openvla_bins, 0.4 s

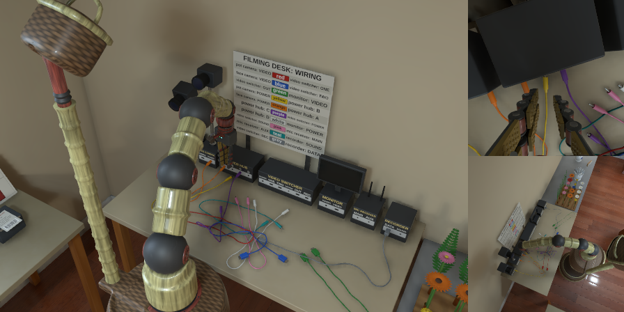R -33 28 2045, 1 78 62, 69 45 -57, 24. Base. Camera 2271, -1 -78 -63

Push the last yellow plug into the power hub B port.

129 155 150 129 128 128 38 128 128 128
